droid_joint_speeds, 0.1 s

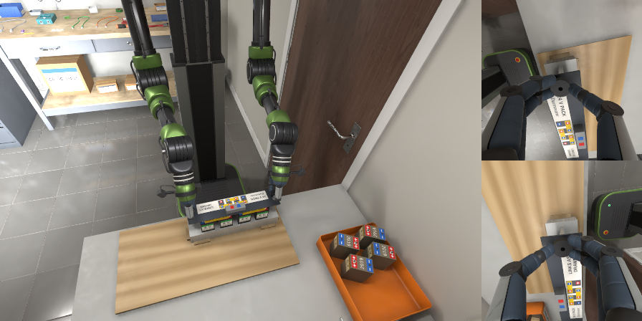R joints -9 11 80 -8 -52 -167, 600 -153 168, -1 1 -100, -100 3 1, 18, tips 0 -18 144, 12 17 145, -12 16 145. L joints -6 11 79 9 -51 167, 602 152 168, 0 -1 -100, 96 -28 0, 18, tips 0 18 144, 12 -17 145, -12 -17 145. Torso joints 844. Base. Camera 1068 -141 901, -65 22 -73, 27 96 4

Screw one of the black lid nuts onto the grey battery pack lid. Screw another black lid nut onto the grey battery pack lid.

[0.00, 0.01, -0.06, -0.01, 0.05, 0.01, 0.98, 0.000, 0.000, 0.000, 0.000, 0.000, 0.000, 0.000, 0.000, 0.000, 0.00, 0.00, -0.05, 0.00, 0.05, -0.01, 0.98, 0.000, 0.000, 0.000, 0.000, 0.000, 0.000, 0.000, 0.000, 0.000, 0.000, 0.000, 0.000, 0.00]
